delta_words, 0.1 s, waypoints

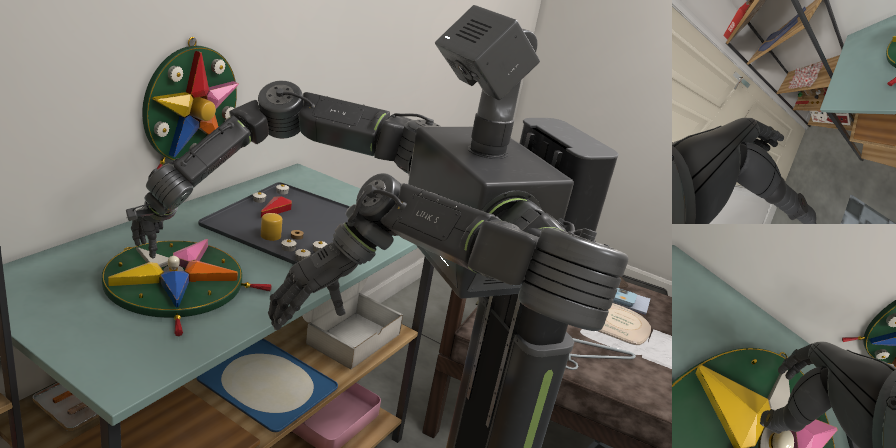R -331 751 1338, 1 100 1, -59 0 80, 50, tips 13 8 105, 20 69 105, 5 71 105, -8 35 50, -18 34 46. L 18 573 868, 0 100 0, 95 0 30, 81, tips 13 10 103, 18 -89 104, 3 -90 105, -11 -90 102, -24 -88 86. Base. Camera 831, 5 44 90, 99 -10 0

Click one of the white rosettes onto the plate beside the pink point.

R right 11 up 9 away 46 ccw 5 open 3t500499500i500502500m500501500r500500503l500499502 L left 1 tipaway 0 B500500501
